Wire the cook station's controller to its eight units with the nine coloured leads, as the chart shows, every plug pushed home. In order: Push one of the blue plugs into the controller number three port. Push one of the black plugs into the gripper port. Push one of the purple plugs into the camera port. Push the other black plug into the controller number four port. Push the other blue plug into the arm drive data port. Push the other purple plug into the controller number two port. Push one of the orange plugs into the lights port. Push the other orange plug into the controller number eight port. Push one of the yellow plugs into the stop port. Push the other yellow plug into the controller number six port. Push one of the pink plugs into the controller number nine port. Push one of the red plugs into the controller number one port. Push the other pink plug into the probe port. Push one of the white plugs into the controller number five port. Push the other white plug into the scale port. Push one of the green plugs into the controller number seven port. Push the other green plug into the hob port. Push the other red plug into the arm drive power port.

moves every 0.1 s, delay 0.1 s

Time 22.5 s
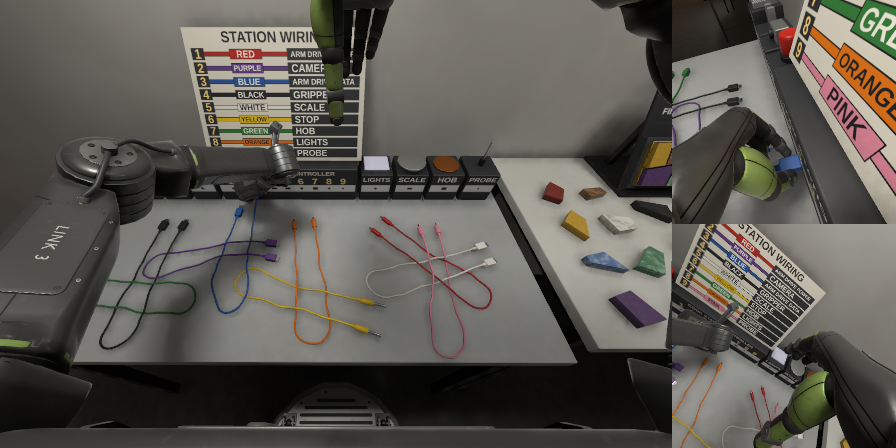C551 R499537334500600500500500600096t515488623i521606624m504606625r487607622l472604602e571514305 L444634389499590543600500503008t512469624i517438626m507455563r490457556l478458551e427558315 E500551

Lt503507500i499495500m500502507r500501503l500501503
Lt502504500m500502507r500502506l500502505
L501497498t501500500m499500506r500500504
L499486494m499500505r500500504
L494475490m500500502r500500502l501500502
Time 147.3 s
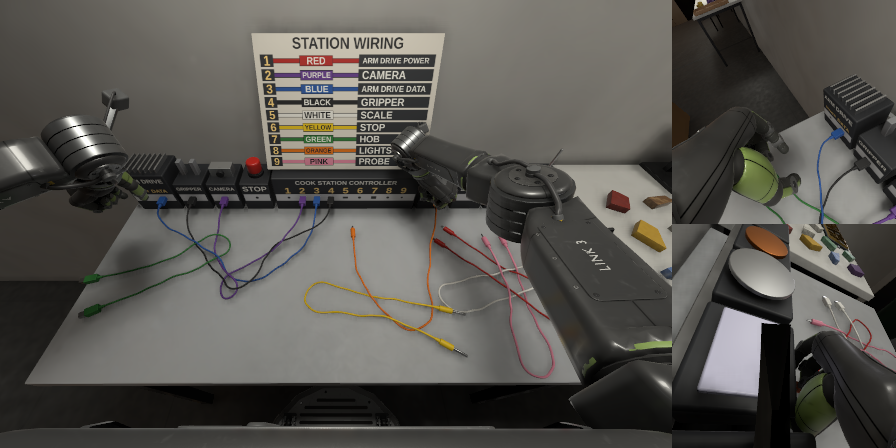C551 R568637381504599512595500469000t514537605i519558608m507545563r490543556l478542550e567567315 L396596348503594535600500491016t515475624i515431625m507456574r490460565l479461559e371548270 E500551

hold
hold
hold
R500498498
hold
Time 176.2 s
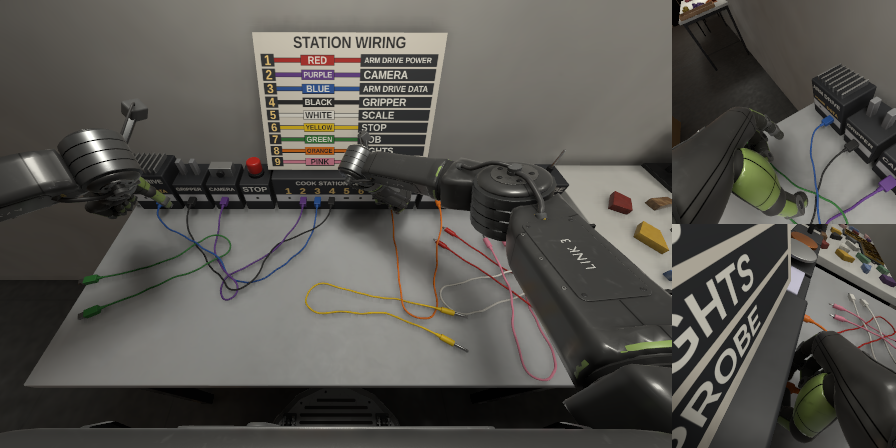C551 R537636379501597524600500496003t516533606i518558608m506545562r490543556l478542551e561566315 L407599344507594534598500480047t515494622i515409625m507456574r490460565l479461559e373548271 E500551

R531471482502498500500t501497499m500498507r500499503l501497503 L550512486500515500500t501489488i501511486
R538473480502498501500m500499508r500498507l500498505 L550512487500515500500t501488494i501510493
R541475480501498501500m500500506r500500504 L550511487499516500500i501510499e516502526
R542477480501498500500t501500500m500500504r500500504l500500503 L550511487499516500500t501492499i501505500e518502528
R542479480502498500500m500500503r500500502 L550511487500515500500i501505500e522503530
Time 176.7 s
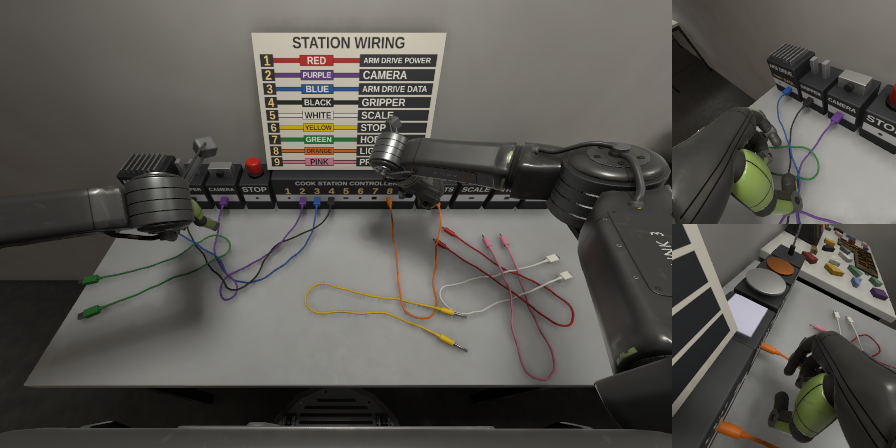C551 R552622370500596527600500499011t517528606i518566608m506544571r490541562l478539556e584556311 L433606337515594529588501453020t517477607i517428608m507456574r490460565l479461559e378551283 E500551

R542480479502498500500r500500502l501500502 L550510486499515500500t499504500i500502499e525506530
R542479480501498500500r500500502 L550507487499516500500t500499499i501509497m500500498r500499498l500499498
R543480480501498500500l501500502 L550508487500516500500t500499500i500502500m500500501r500500501l500500501
R543480480502498500500r500499501l500500501 L550509487500515500500r500500501l500500501
R542480480502498500500 L550508487499515500500t500498499i500502500m500500501r500500501l501500500
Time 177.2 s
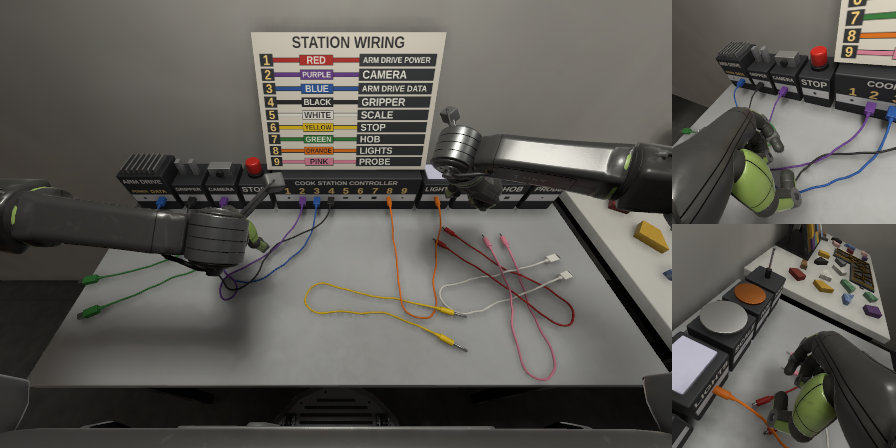C551 R575611360499595530600500503011t517528606i518566608m506543574r490541565l479539559e607549296 L461612330523595523571500429012t517473606i518437606m507456573r490460565l478461559e393553299 E500551

R541480479502498500500 L550508487499516500500t501493498i502508497m500500497r500500497l501500497
R541479480502498499500 L549508487500516500500t500499500i500499500m499500500r500500501l501500500
R540478480501498499500 L549509487500516500500t500501501r500500501l500500501
R531482484501498500500 L548509487500515500500m500500502
R521487488 L548509487500515500500
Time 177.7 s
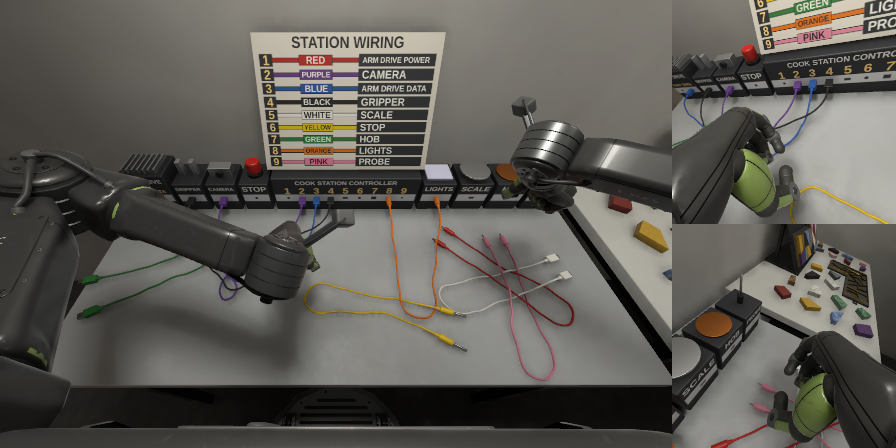C551 R597600349498594533600500507011t517528606i518566608m506543574r490540566l479539559e623546275 L488617323527595515547500412009t517470606i518436607m506457574r490460566l479461559e413558311 E500551

R511493494 L548510488500515500500
L548512488500515500500
L547514488500515500500
L547516487500515500500
L547516487500515500500
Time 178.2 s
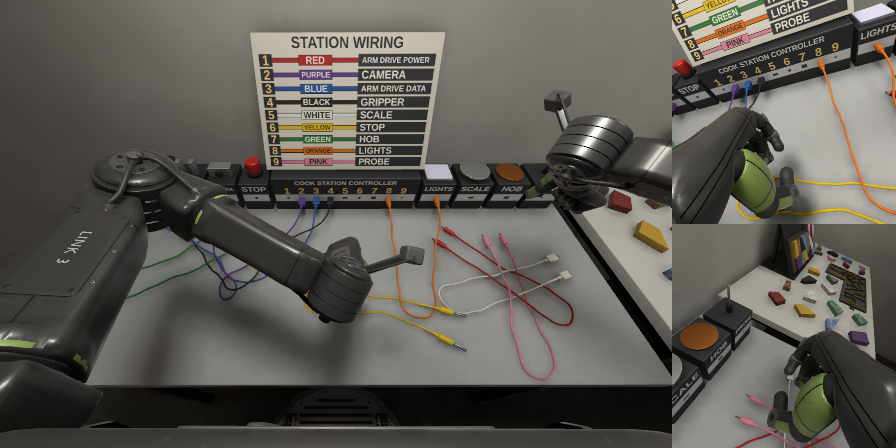C551 R603597347497594534600500508011t517528606i518566608m506543574r490540566l479539559e626546268 L515623316530595506521500402011t517471606i518435607m506457574r490460566l479461560e436563316 E500551

L547516488500515500500
L546516488500515500500e531523493
L546516488500515500500e525538488
L545518488500515500500e523544483
L543520489501515499500e522542480
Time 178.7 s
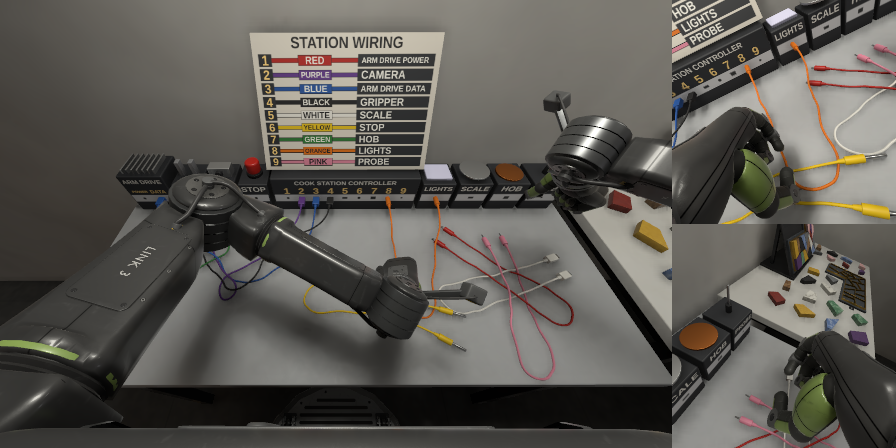C551 R603597347497594534600500508011t517528606i518566608m506543574r490540566l479539559e626546268 L538632310529596498495500400011t517471606i518435607m506457574r490460566l479461560e454574314 E500551

L534519492501512499500e517534481
L522516494501509499500e511525485
L510509497e504514491
Le501505497
L498499500500500500500
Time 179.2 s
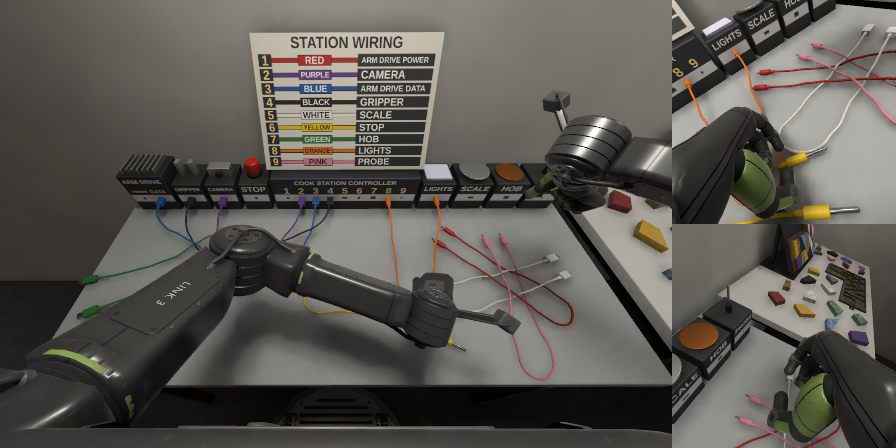C551 R603597347497594534600500508011t517528606i518566608m506543574r490540566l479539559e626546268 L557642305528596492473500404011t517471606i518435607m506457574r490460566l479461560e461589305 E500551

hold
hold
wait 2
R498498499 L498499499
R498497499 L497500499
hold
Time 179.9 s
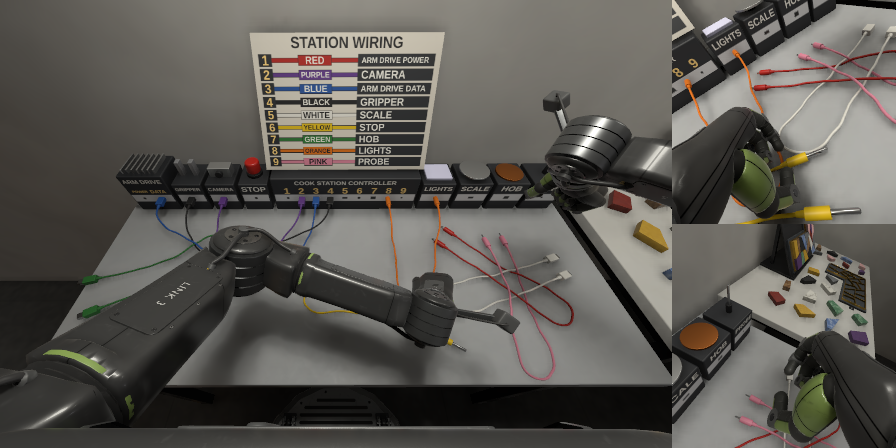C551 R603597347497594534600500508011t517528606i518566608m506543574r490540566l479539559e626546268 L557642305528596492473500404011t517471606i518435607m506457574r490460566l479461560e461589306 E500551

hold
hold
L503501499500502500500e502505497
L507505498500504500500e502509494
L507509498500503499500e503514490
